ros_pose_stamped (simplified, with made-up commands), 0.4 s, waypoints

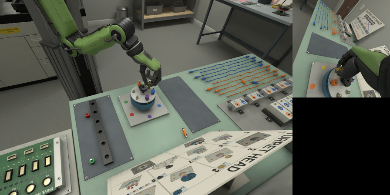R 500 -141 964, 6 -17 -98, 95 31 1, 7, tips 15 35 124, 25 57 126, 7 58 125, -10 42 56. Base. Camera 665 -560 1365, -26 62 -74, 90 43 5
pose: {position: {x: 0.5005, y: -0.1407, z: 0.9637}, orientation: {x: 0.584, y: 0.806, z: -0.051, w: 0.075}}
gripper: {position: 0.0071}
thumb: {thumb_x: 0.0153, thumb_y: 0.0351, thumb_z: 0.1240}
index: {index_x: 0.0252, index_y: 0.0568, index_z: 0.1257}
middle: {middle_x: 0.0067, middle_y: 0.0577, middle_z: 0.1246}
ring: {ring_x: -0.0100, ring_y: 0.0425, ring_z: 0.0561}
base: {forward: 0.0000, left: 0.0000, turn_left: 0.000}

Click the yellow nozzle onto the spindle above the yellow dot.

pose: {position: {x: 0.5002, y: -0.1411, z: 0.9488}, orientation: {x: 0.584, y: 0.807, z: -0.052, w: 0.072}}
gripper: {position: 0.0000}
thumb: {thumb_x: 0.0180, thumb_y: 0.0569, thumb_z: 0.1154}
index: {index_x: 0.0216, index_y: 0.0443, index_z: 0.1208}
middle: {middle_x: 0.0059, middle_y: 0.0479, middle_z: 0.1198}
ring: {ring_x: -0.0100, ring_y: 0.0425, ring_z: 0.0560}
